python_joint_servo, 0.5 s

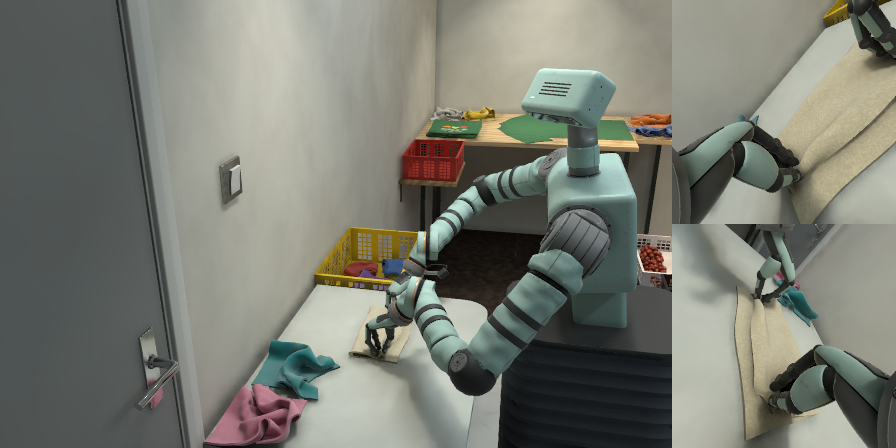R joints 54 53 -72 106 52 -46 46, 466 -107 130, 3 3 -100, 71 70 4, 1, tips 11 29 105, 19 42 106, 4 43 106. L joints 37 30 -50 107 36 -94 88, 475 81 131, 4 -1 -100, -100 7 -4, 0, tips 14 -29 105, 20 -41 105, 3 -41 105. Torso joints 243. Base. Camera 154 1423 997, 28 -89 -36, -96 -29 -3
right.servo_j([0.935, 0.921, -1.252, 1.858, 0.909, -0.807, 0.802])
right.gripper.move(0.001)
right.move_thumb(0.011, 0.029, 0.105)
right.move_index(0.019, 0.042, 0.106)
right.move_middle(0.004, 0.043, 0.106)
left.servo_j([0.638, 0.519, -0.875, 1.862, 0.633, -1.635, 1.534])
left.gripper.move(0.000)
left.move_thumb(0.014, -0.029, 0.105)
left.move_index(0.020, -0.041, 0.105)
left.move_middle(0.003, -0.041, 0.105)
torso.move(0.243)
base.move(0.000, 0.000, 0.000)

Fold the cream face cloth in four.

right.servo_j([0.962, 0.951, -1.244, 1.903, 0.950, -0.839, 0.818])
right.gripper.move(0.000)
right.move_thumb(0.015, 0.055, 0.095)
right.move_index(0.016, 0.028, 0.098)
right.move_middle(0.004, 0.034, 0.102)
left.servo_j([0.646, 0.521, -0.844, 1.903, 0.682, -1.699, 1.539])
left.move_thumb(0.015, -0.052, 0.095)
left.move_index(0.016, -0.028, 0.098)
left.move_middle(0.004, -0.035, 0.102)
